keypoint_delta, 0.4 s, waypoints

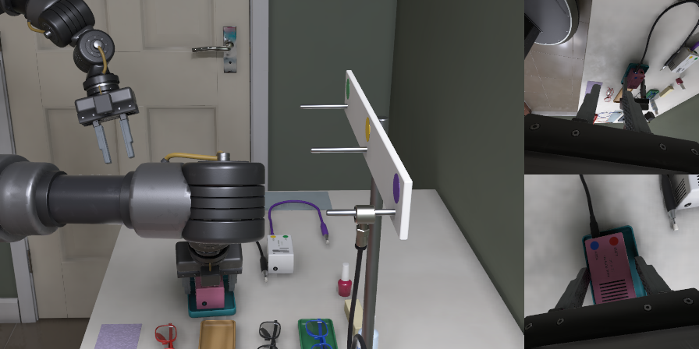R -95 697 1150, -5 86 50, 99 -1 12, 69. L -277 507 1318, 25 86 -44, 97 -21 13, 35. Camera 730, 0 38 92, 100 0 0

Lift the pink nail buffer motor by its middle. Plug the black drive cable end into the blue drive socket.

R500489501499500499499501499 L499500500502499500502500500
